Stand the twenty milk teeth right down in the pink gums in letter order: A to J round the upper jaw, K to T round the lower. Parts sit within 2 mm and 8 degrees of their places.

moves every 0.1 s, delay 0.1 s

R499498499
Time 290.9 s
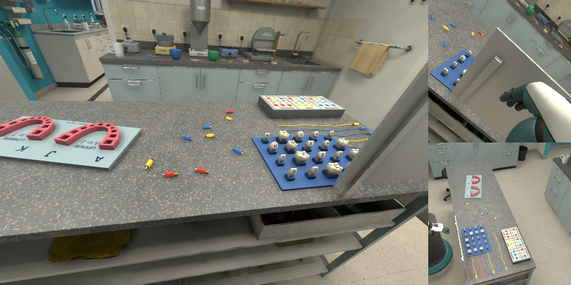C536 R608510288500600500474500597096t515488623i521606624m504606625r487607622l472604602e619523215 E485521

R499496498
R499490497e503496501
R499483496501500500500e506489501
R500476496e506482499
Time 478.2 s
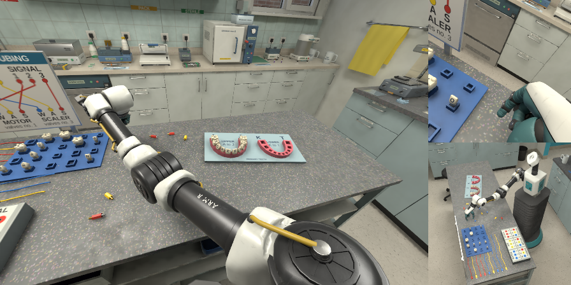C539 R400606394476596489460500592030t515516624i515578626m506544574r490540566l478539559e468578314 E454535

B528554484
B529557483
B529556483
B528554483
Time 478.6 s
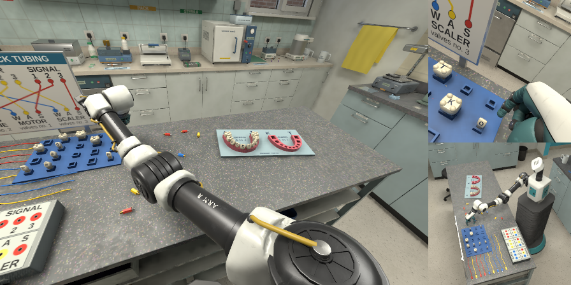C539 R401607394476597489460500592030t515516624i515578626m506544574r490540566l478539559e470578315 E454535

B526550484
B523544486
B518535490
B514526492
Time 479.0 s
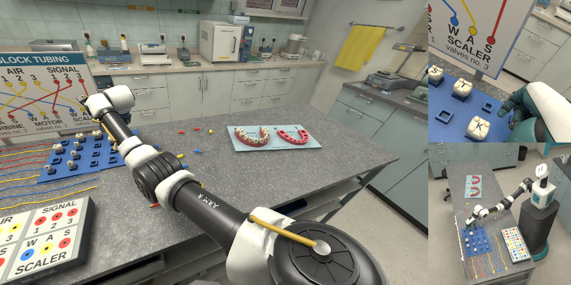C539 R402607395476597489460500592030t515516624i515578626m506544574r490540566l478539559e471579315 E454535

B508515495
hold
hold
R503498499
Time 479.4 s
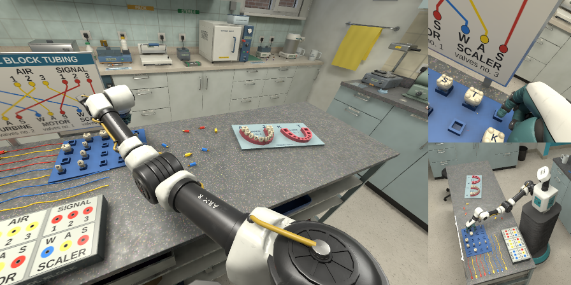C539 R402607394476597489460500592030t515516624i515578626m506544574r490540566l478539559e472579315 E454535

hold
hold
hold
hold
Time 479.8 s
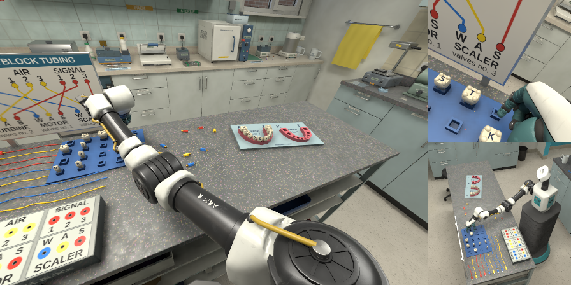C539 R401607394476596489460500592030t515516624i515578626m506544574r490540566l478539559e471579315 E454535

hold
hold
hold
R501511500t500505500i500494499
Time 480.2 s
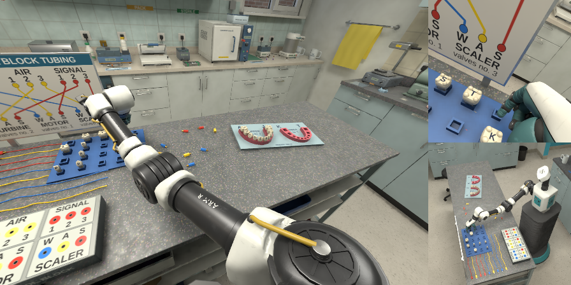C539 R401607394476596489460500592030t515516624i515578626m506544574r490540566l478539559e471579315 E454535

R502523501
R502521500i500494500
R501510499t500504500i500496500
R500503498t500504500i500496500
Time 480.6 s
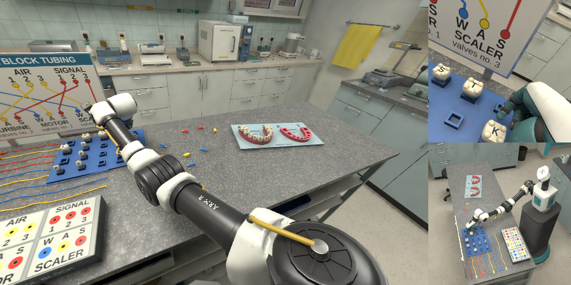C539 R402615395476596489460501592023t515520624i515572625m506544574r490540566l478539559e472581315 E454535

Ri500495500
Rt500504500i500496500
Rt500504500i500496500
Rt500504500i500495500
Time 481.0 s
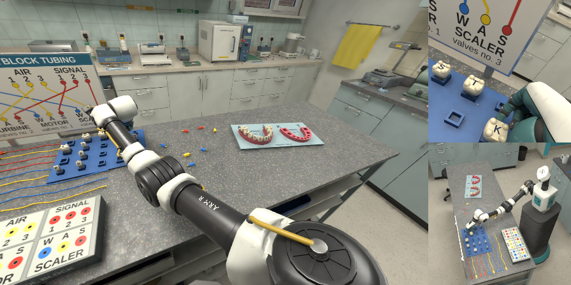C539 R402615395476596489460500592017t515524624i515568625m506544574r490540566l478539559e472582315 E454535

Rt500501500i500499500
Rt501506498i501493498m500500499r500500499
Rt501513497i502488496m500500497r500500497l501500498
Rt501516495i502485495
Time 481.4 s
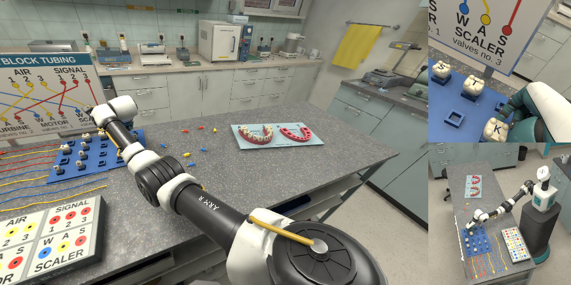C539 R402615395476596489460500592015t515525624i515566625m506544574r490540565l478539559e472582315 E454535

Rt501516496m500500497r500500497l501501497
R501496498m500500497r500500497
R501491498i502486496m500500497l501500498
R501484498m500500497r500500497l500500498
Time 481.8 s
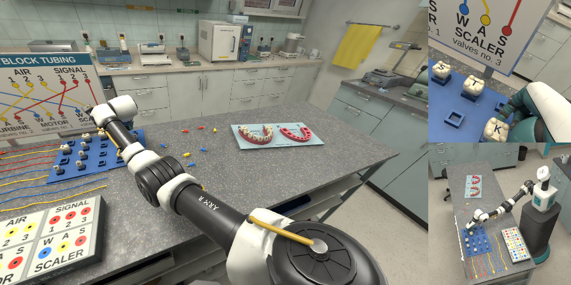C539 R402615395476596489460500592013t515526624i515565625m507544570r490540562l479540556e472582315 E454535

R501475499
R503471500500501500500m500500497r500501497l500500498
R510472502500503500500
R517477505500504500500m500500497r500501498l500501498
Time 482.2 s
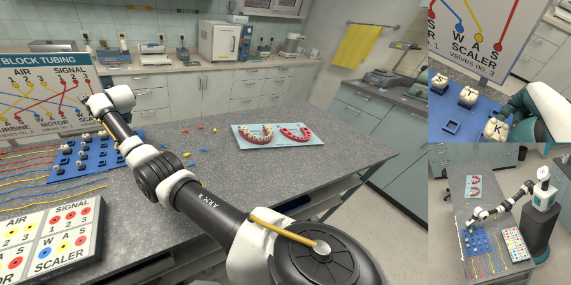C539 R403605396476596489461501592013t515526624i515565625m507544566r490541559l479540554e471579316 E454535

R527484509500506500500
R536490512500509500500m500501498r500501498
R544494515500511500500
R547496517500512499500m500501499l500501499
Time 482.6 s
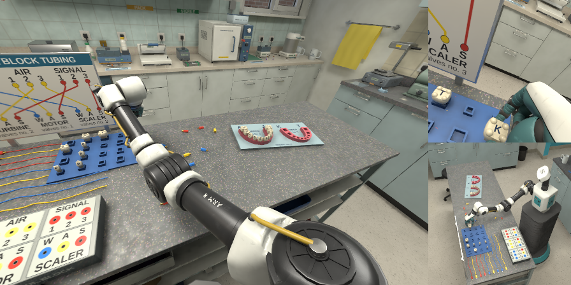C539 R415600401474596492472500596014t515526624i515565625m507545564r490542557l478541552e475582318 E454535

R550497517500513499500
R550497517500513500500
R549497516500513500500
R550497516500513500500
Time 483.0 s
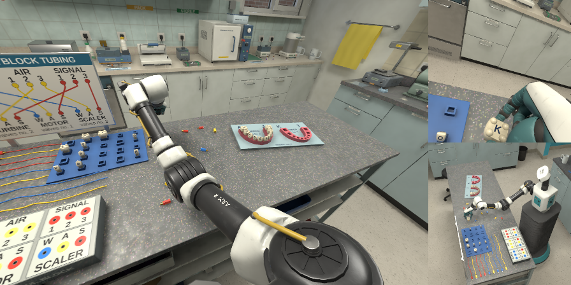C539 R440599410474596498494500600014t515526624i515565625m507545563r490542556l478542551e488591324 E454535

R549497515500513499500
R550498515500513499500
R550498514500512500500
R551498513500512500500
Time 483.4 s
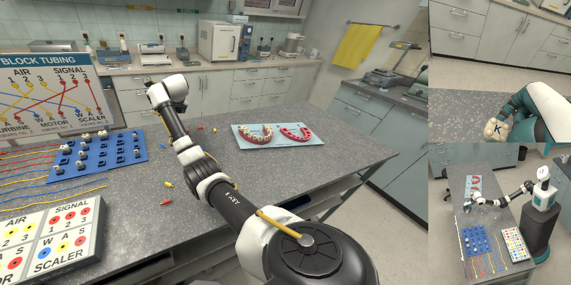C539 R459599417474597503511500599014t515526624i515565625m507545563r490542556l478542551e497593327 E454535

R550497512500513499500
R550497511500513499500
R550498510500513500500
R551498509500513500500
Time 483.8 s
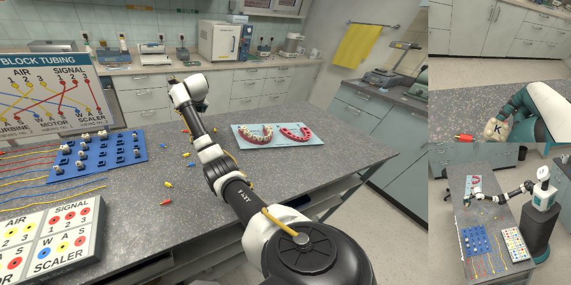C539 R483599423475597508532500595014t515526624i515565625m507545563r490542556l478542551e514595332 E454535

R552498508500513500500
R552499508500513499500
R551499507500513499500
R551499506500513500500
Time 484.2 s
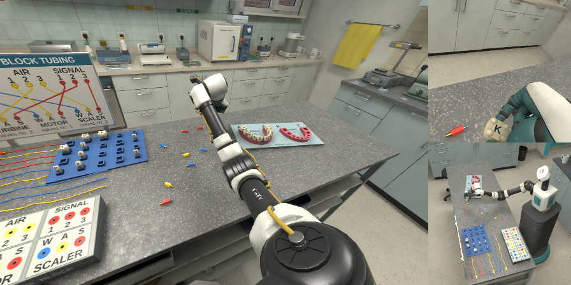C539 R503599427477597512548500588014t515526624i515565625m507545563r490542556l478542551e524595334 E454535

R551498504500513500500
R552499503500513500500
R552499502500513500500
R552499502500513499500
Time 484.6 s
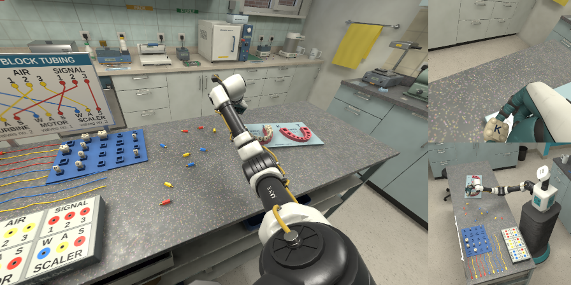C539 R526600430480597516564501577014t515526624i515565625m507545563r490542556l478542551e540593335 E454535

R552499501500513499500
R551500500500512500500
R552500499501513500500
R552500499501513500500
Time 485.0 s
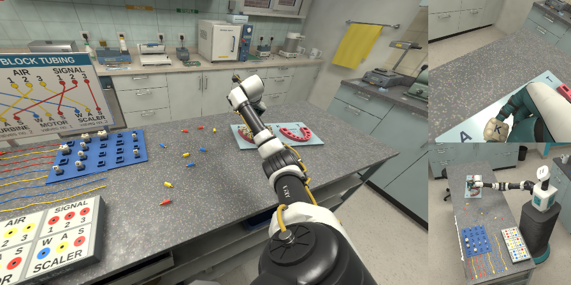C539 R549601431483597519578501563014t515526624i515565625m507545563r490542556l478542551e554588333 E454535

R552500498500513499500
R552500497500513499500
R552500497500512500500
R552500496500512500500
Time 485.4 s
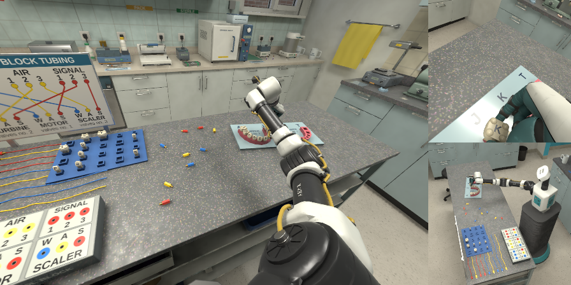C539 R571602431488597522589500546014t515526624i515565625m507545563r490542556l478542551e566581331 E454535

R548500496500512500500
R542501496500511499500
R533503496500508499500
R524506496500506499500
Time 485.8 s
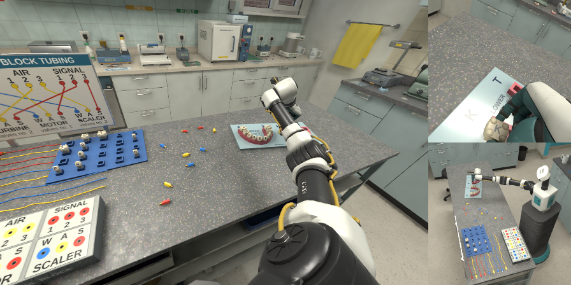C539 R591603431492597524595501531014t515526624i515565625m507545563r490542556l478542551e568577331 E454535

R516506496501504499500
R509506496501503500500
R504503496
hold
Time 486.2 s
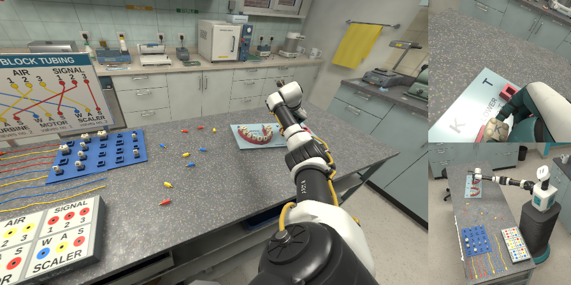C539 R598606431493597525597501526014t515526624i515565625m507545563r490542556l478542551e567577332 E454535

hold
hold
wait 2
R499498496
R499498495
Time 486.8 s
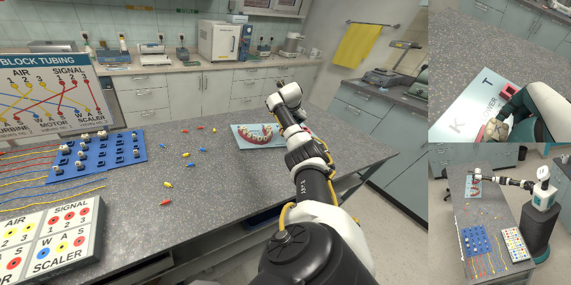C539 R598607431493597525597500526014t515526624i515565625m507545563r490542556l478542551e567577332 E454535

hold
R500497496
hold
hold
R499499496
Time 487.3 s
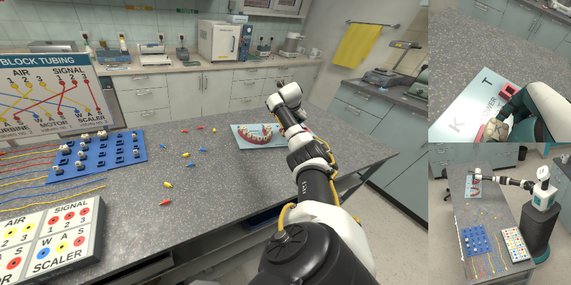C539 R598606430493597525597500526014t515526624i515565625m507545563r490542556l478542551e568576331 E454535

R500501497
R500503497
R500504497
R500503497
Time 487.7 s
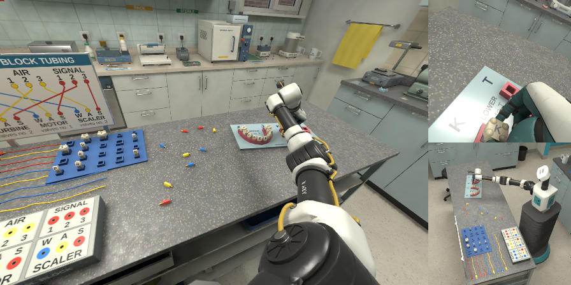C539 R598608430493597525597501526014t515526624i515565625m507545563r490542556l478542551e568577331 E454535

R500503497
R500504496
R500504496
R500503497
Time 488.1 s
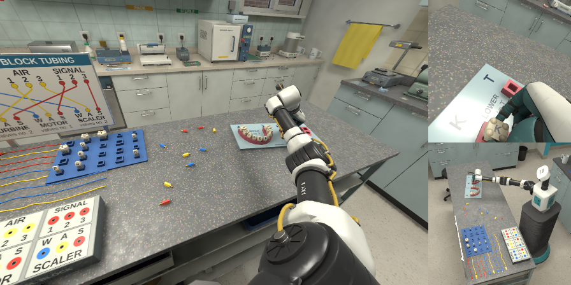C539 R598610430493597525597500526014t515526624i515565625m507545563r490542556l478542551e568578331 E454535

R499504497
R499504496
R499504496
R499504497
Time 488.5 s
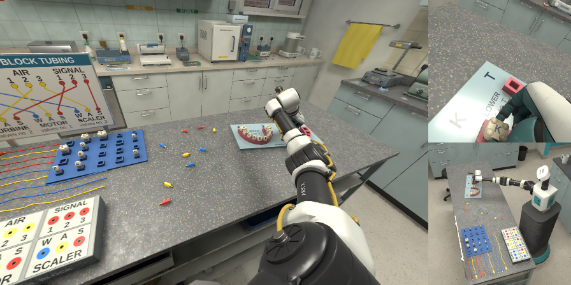C539 R598613430493597525597500525014t515526624i515565625m507545563r490542556l478542551e568579330 E454535

R499503497
hold
hold
R499497496t502512497i502488497r499501500
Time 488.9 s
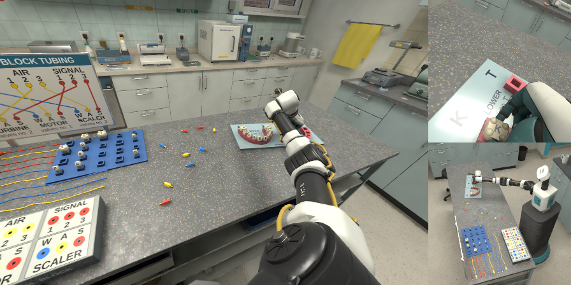C539 R598614431493597525597500526014t515526624i515565625m507545563r490542556l478542551e568579330 E454535

Rt501505499i501495499r500501500
R499494496t500499500i500501500r500499500
R499491496t500497500i500503500r500499500
R498485497t500495500i500504500
